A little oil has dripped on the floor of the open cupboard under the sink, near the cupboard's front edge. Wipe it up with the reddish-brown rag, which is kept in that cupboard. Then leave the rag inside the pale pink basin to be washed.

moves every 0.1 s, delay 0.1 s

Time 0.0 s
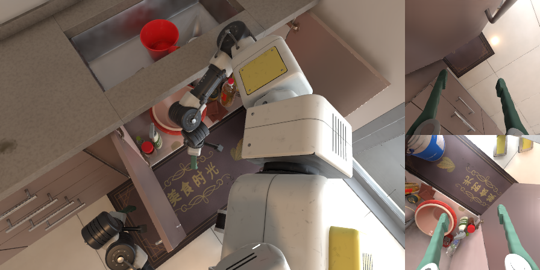C571 R495769324500600500483500401124e529663382 L433748247500600500483500401124e491713187

hold
R502503506500502501500 L499503495
R505508517501504502493 L498508488
R510514529503507504500 L497515479
R513519539503510505495 L496520472
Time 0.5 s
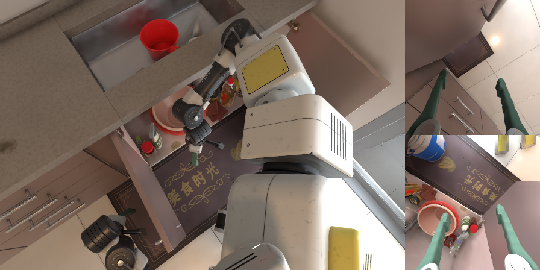C571 R497771329498600501479501402117e532662383 L432750244500600500483500401124e492714185

R515521545503511506500 L495522467
R514521547504511507495 L495523466
R514521546504511507500 L494522467
R515521547504511507496 L494522467
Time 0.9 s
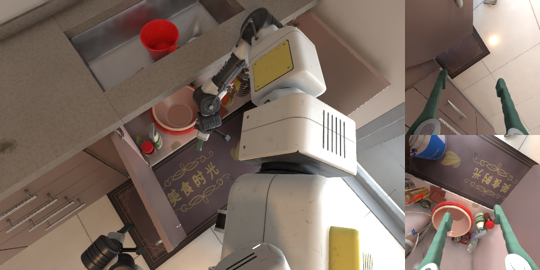C571 R503780347491599508464504407107e547655387 L430760230500600500483500401124e496719176

R515521547504511507500 L496520470
R515521546503512507495 L496516477
R515521547503512507500 L497510486
R515521547504511507496 L499504494
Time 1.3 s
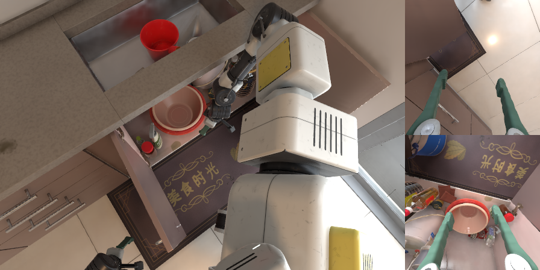C571 R510790368484598515448505415098e555651388 L428767218500600500483500401124e500722170

R515522546504511507500
R515522545504511507495e500509498
R515521546504511507500
R514521546504511507495
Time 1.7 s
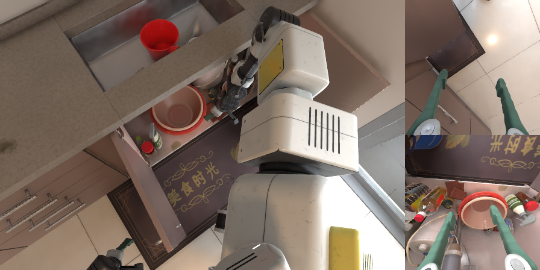C571 R516799387478595524434504425089e557653387 L428768217500600500483500401124e500722169

R516522546504512506500
R515522545504512506500
R513518540504510505500
R511514531503508504500
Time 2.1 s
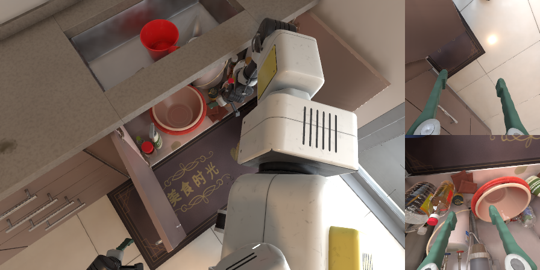C571 R523808407475591533422501438084e557660385 L428768217500600500483500401124e500722169

R507509519502505503500
R503504508502502502497
hold
hold
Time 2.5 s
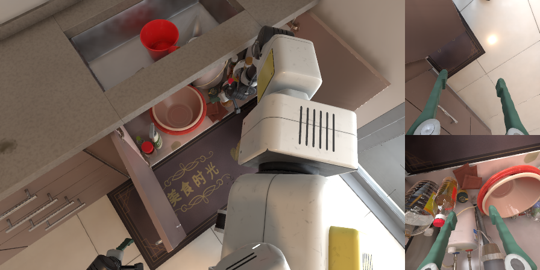C571 R525811414473589537418499442081e557666383 L428768217500600500483500401124e500722169

hold
hold
R500501500
R501504500500500499500 L500504500
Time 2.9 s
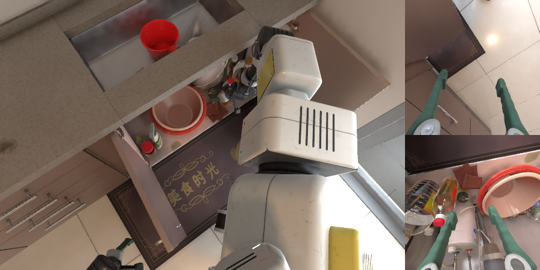C571 R525811414473589537418500442081e557666383 L428768217500600500483500401124e500722169

R501509500e504509500 L500510500e499509499
R501515500e508516500 L501516500e498518499
R502521499e508521500 L501521500e498524499
R500523500e506524499 L500524500500500500500e498525498
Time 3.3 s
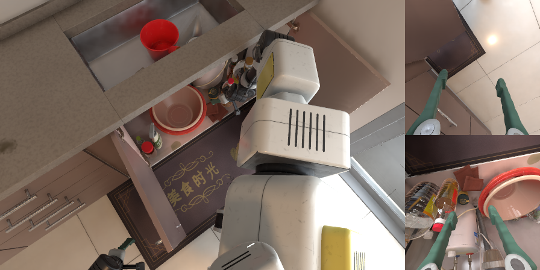C571 R526816414474589537418501442081e559670382 L428773217500600500483500401124e500726168

R500526500e504527498 L500527500e498525498
R500525500e503526498 L500525500e498525498
R500523500e502523500 L500522500e497525498
R500521499e502521501 L500521500e497525498
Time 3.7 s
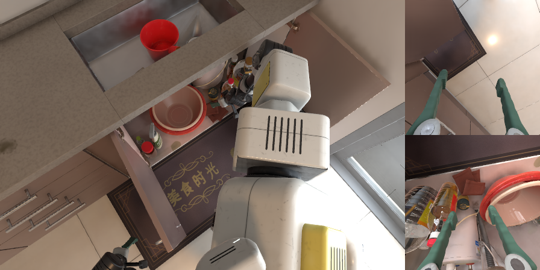C571 R526827414474589537418501442081e561681382 L428784217500600500483500401124e500736167

R499521500e501521501 L500521500e497525499
R500521500e501521501 L500521500e497525499
R500520500e500520501 L499520500e497525499
R500520500e500519501 L500520500e496524499
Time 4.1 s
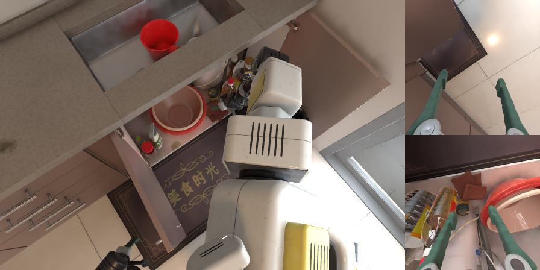C571 R526836414474589537418501442081e561691382 L428793217500600500483500401124e499748166

R499521500e500520500 L500520500e497524499
R499521500e501520500 L500520500e497524499
R500520500e501519501 L499520500e497523499
R500520500e501520500 L499520500e497522499
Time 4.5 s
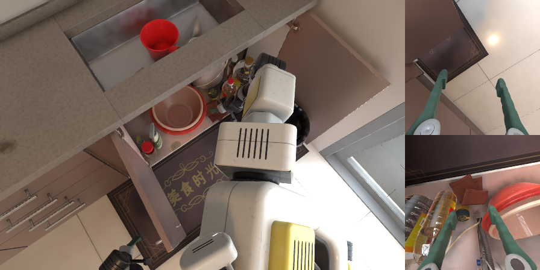C571 R526845414474589537418501442081e561700382 L428802217500600500483500401124e497758166

R498519500e501520499 L500519500e497521498
R499519500e502520499 L500518500e498521498
R499519500e503520498 L499519500e498520498
R499519500e505520497 L499519500e498519498
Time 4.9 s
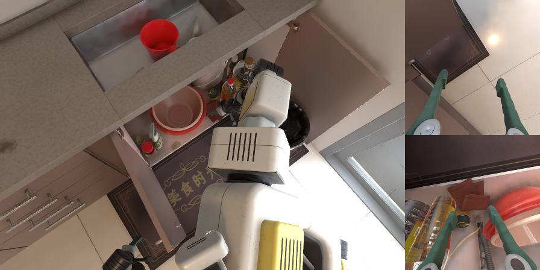C571 R525854414474589537418500442081e562708382 L428810217500600500484500401124e496767165

R500516500e505518497 L500516500e498518498
R501512500e506513498 L500511500e499514499
R500506500e508508497 L500506500e499507499
hold
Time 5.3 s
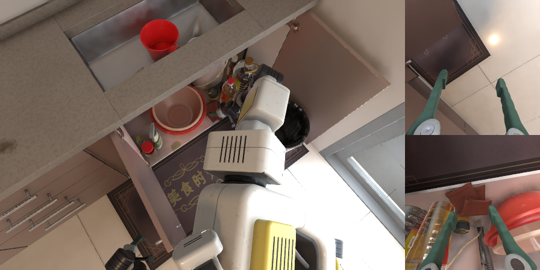C571 R525860414474589537418500442081e564716381 L428816217500600500484500401124e495775164

hold
hold
hold
R499507503
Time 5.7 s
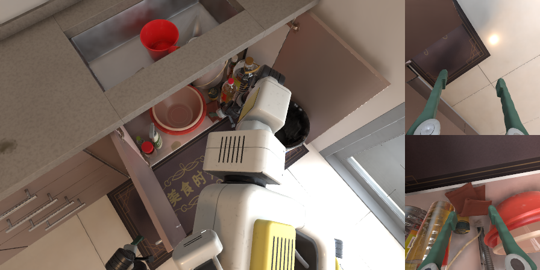C571 R525860414474589537418500442081e565716380 L428817217500600500483500401124e495775164

R497513506
R495520508499501501500
R494523511
R494525511500500500500
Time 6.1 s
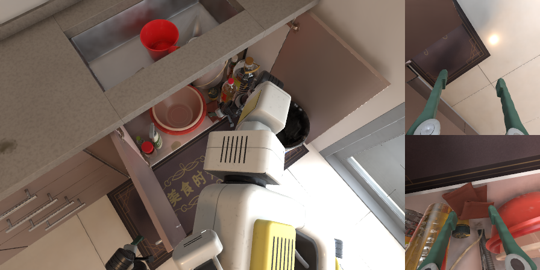C571 R524866417473589537418499443081e565722377 L428817217500600500483500401124e495775164

R494524511
R495521509
R495515507
R497510504
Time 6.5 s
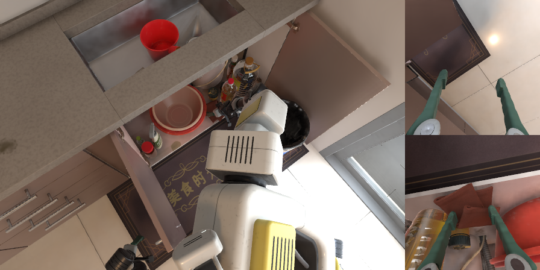C571 R521876422473589537418499442081e562735371 L428817217500600500483500401124e495775164

R498507503
R498507501
R499507500499500501490 L500500501
R500506499499500501490
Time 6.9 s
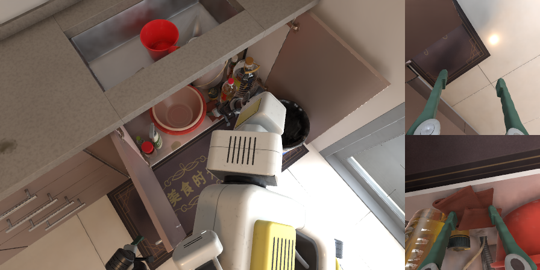C571 R521877423475589538418501443081e559738369 L428817217500600500483500401124e495775164

R500506499499500501490
R499506499499500501490
R499506497499500501490
R499506496499500501490
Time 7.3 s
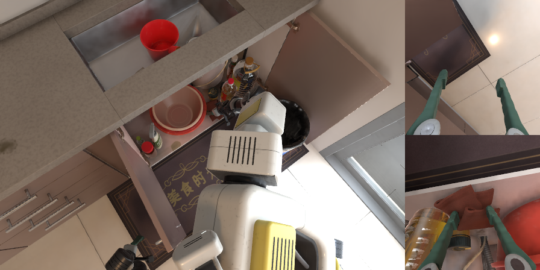C571 R521877423475589538418501443068e559738369 L428817217500600500483500401124e495775164

R500506496498499501490
R500506496498499501490
R500506496499500501490
R499506496499500501490
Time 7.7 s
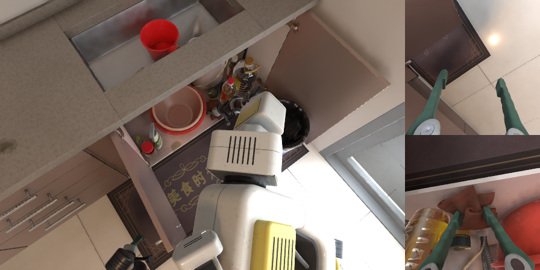C571 R521877423475589538418501442049e559738370 L428817217500600500483500401124e495775164

R499506496498500501490
R499506496498500501490
R500506497499500501490
R500506496499500501490
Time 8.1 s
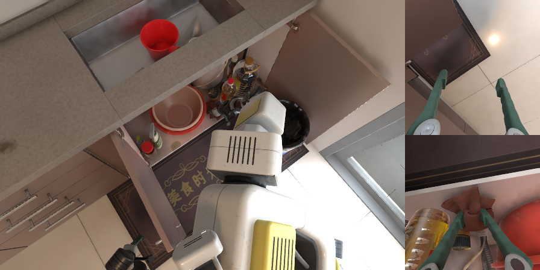C571 R521877423475589538418501443030e559738369 L428817218500600500483500401124e495775164

R499505496499500501490
R499505496498500501490
R500505497499500501490
R500505497499500501491
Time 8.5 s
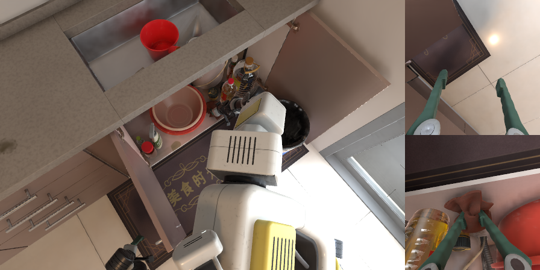C571 R521877423474589538418501442016e559738369 L428817218500600500483500401124e495775164

R499505496499500501492
R499505496499500501493
R499504496499500501493
hold
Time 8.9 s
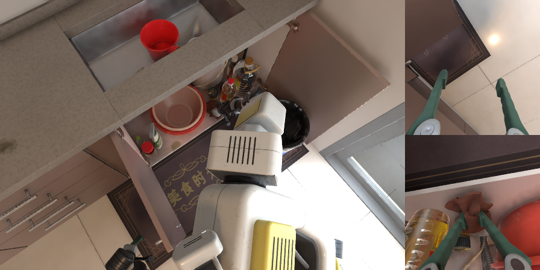C571 R521877423474589538418500442014e559738369 L428817218500600500483500401124e495775164

R501502495
R506495490
R511487483499501500500
R515478475e517468515
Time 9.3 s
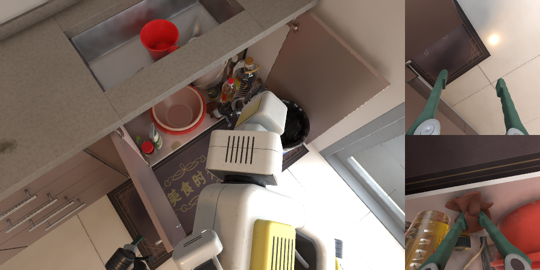C571 R522876420474589537418500443013e561737370 L428817218500600500483500401124e495775164

R517474468
R515474464
R508475461
R496479458
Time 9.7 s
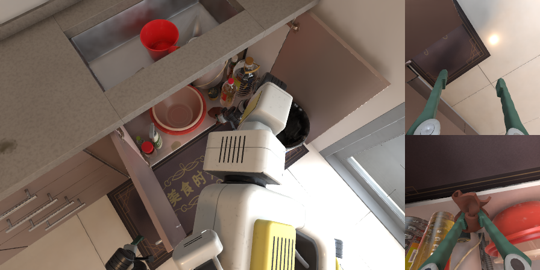C571 R528865407474589537418500443013e568723376 L428817218500600500484500401124e495775164

R484485457
R473491459e496502501
R465495461
R461497463
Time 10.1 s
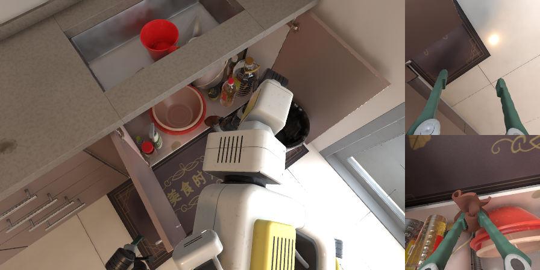C571 R520859389474589537418500443013e569719378 L428817218500600500483500401124e495775164

R459499465
R457500467
R457500469499500500500
R456500471e487525489
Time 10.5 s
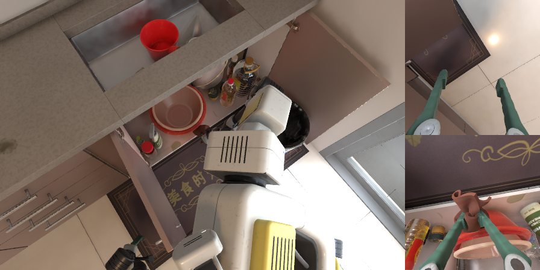C571 R502859374474589537418500443013e567727374 L428817218500600500483500401124e495775164

R455501472499500500500e484527487
R454502474498500500500e482529485
R453503476e480529483
R452505477e477530481
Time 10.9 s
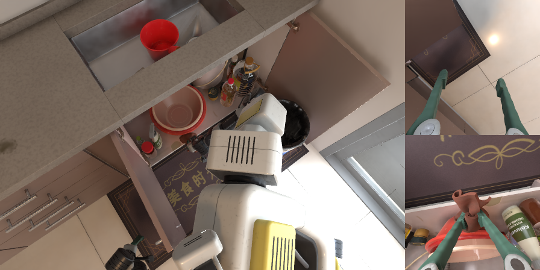C571 R483859363474590536418499443013e560739368 L428817218500600500483500401124e495775164

R455509482499500500500e475529479
R463515493e476524481
R472521503e478518485
R480525510
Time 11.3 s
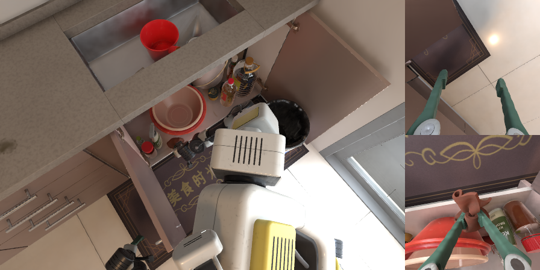C571 R465865357475590535418499443013e550751360 L428817218500600500483500401124e495775164

R485524514
R489520513
R492514509
R496507504
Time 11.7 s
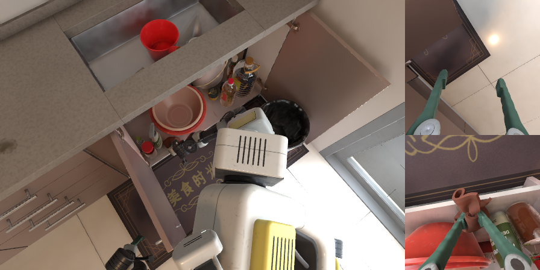C571 R459874363474590535418499443013e542757355 L428817218500600500483500401124e495775164

hold
hold
hold
hold
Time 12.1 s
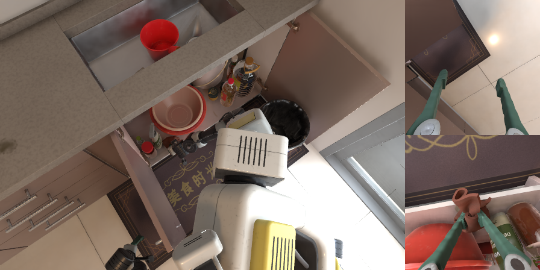C571 R458875363474590535418499443013e541758354 L428817218500600500483500401124e495775164

hold
hold
hold
hold
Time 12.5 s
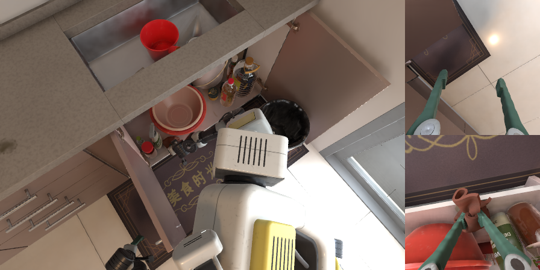C571 R458875363474590535418499443013e541758354 L428817218500600500483500401124e495775164

hold
R499502501
R499505502501500499500
R495505499
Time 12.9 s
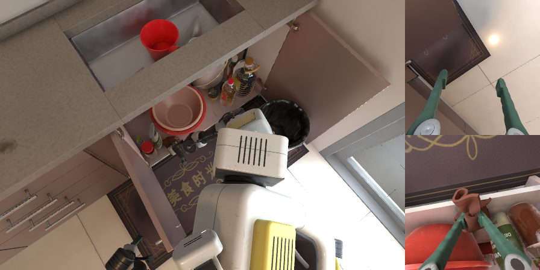C571 R458876364474590535418499443013e540758354 L428817218500600500483500401124e495775164

R491504494
R490503491
R493502489
R500502491
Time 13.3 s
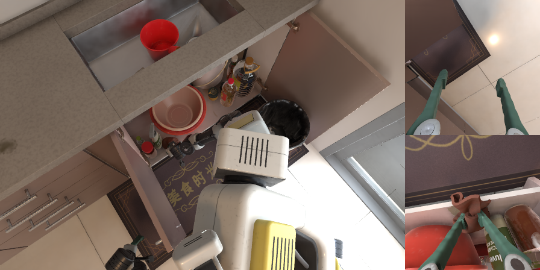C571 R455877362475590536418500443013e537760351 L428817218500600500483500401124e495775164

R508503495
R515503502
R519503508
R518503512500500500500
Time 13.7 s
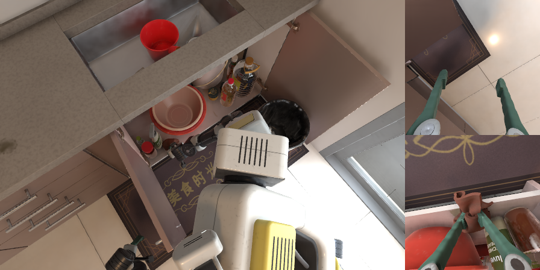C571 R458877361475590536418500443013e539760351 L428817218500600500484500401124e495775164

R515504514
R509504513
R502504511
R495504507
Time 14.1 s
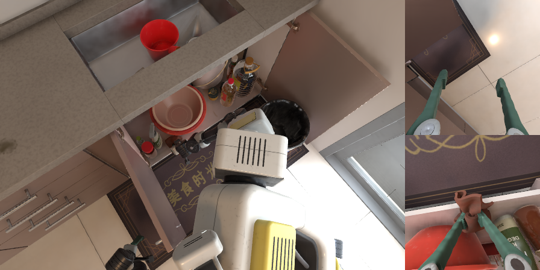C571 R462877365475590536418500443013e543758353 L428816218500600500483500401124e495775164

R488504502
R484504495
R482504489
R484503485
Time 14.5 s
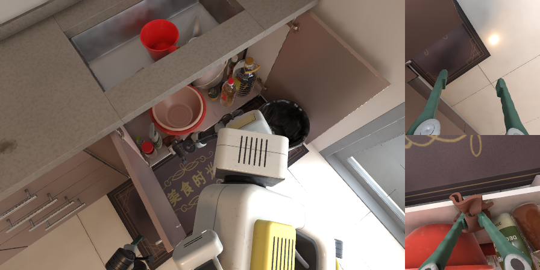C571 R458877365476590536418501443013e540759352 L428817218500600500483500401124e495775164

R489503485
R497504488
R504504491
R512504496
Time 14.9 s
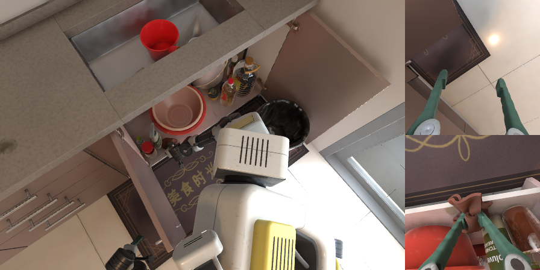C571 R454877361475590537418501443013e537761350 L428817218500600500483500401124e495775164

R518504502
R520505509
R519505513
R515505514
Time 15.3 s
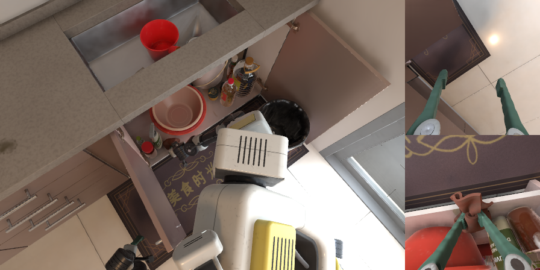C571 R460877362474590536418500443013e541760351 L428816217500600500484500401124e495775164

R510504514
R502504510
R494505506
R487504500
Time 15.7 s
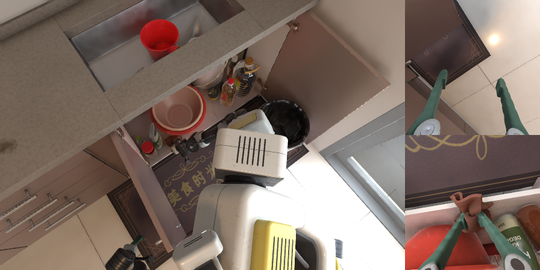C571 R462877366475590536418500443013e543758353 L428816218500600500483500401124e495775164

R482504494
R482504488
R485504484
R491504485
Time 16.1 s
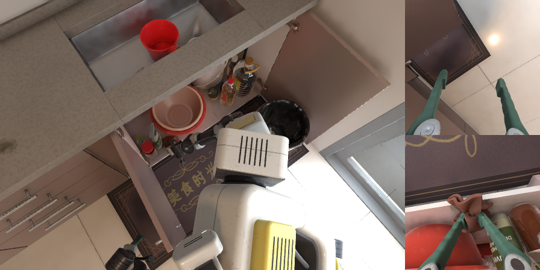C571 R456877364476590537418501443013e539760350 L428817218500600500483500401124e495775164

R499504488
R507504492
R513504497
R518505503
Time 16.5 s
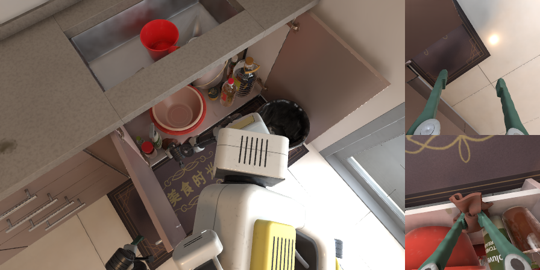C571 R455877360475590536418500443013e538761349 L428817218500600500484500401124e495775164

R520505510
R519505514
R515505515
R508504512
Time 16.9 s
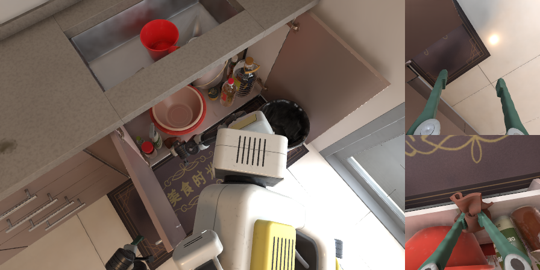C571 R461877364474590536418500443013e543759351 L428816218500600500484500401124e495775164

R500504510
R492504504
R486504499
R483504492
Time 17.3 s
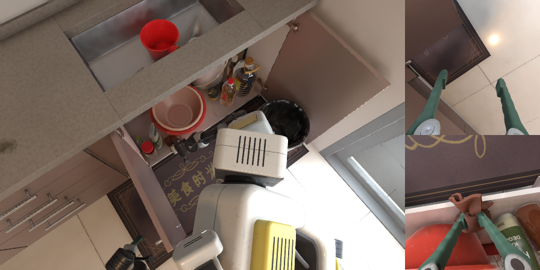C571 R460877366476590536418501443013e543759352 L428816218500600500483500401124e495775164

R482504487
R488504488
hold
hold
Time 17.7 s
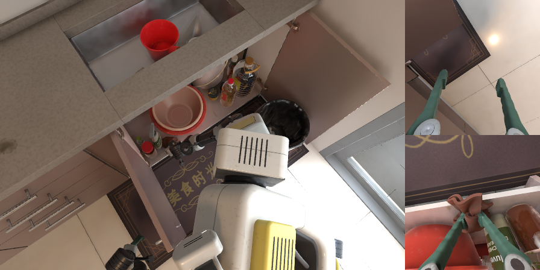C571 R455877363476590537418501443013e538761349 L428817218500600500483500401124e495775164

hold
R499504497
R495504492499499501500
R490504486
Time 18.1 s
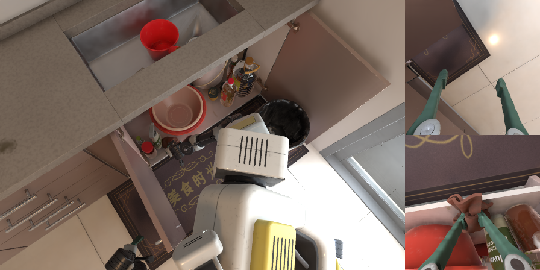C571 R455877363475590537418501443013e538761349 L428816218500600500484500401124e495775164

R493504485
R500504488
R510505494
R518505499
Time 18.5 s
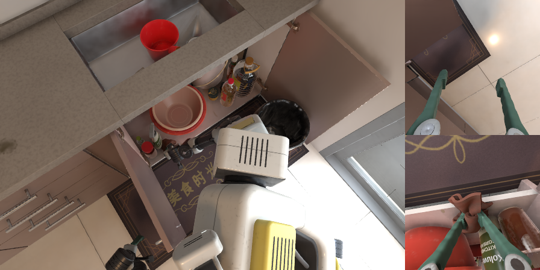C571 R453877358474590536418500442013e537762347 L428817218500600500483500401124e495775164

R525505508499500500500
R528505515
R525505519
R519505519
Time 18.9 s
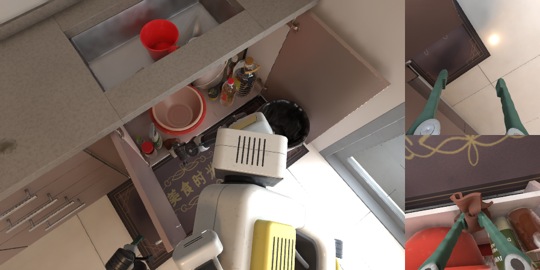C571 R461877362474590535418499442013e543760350 L428816218500600500484500401124e495775164

R510505516
R503505513
R493505506
R484504499
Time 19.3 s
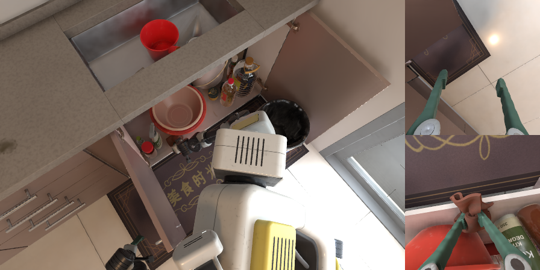C571 R464877367474590535418499442013e546759352 L428816218500600500483500401124e495775164

R476504491
R474504484
R478503480
R484503480
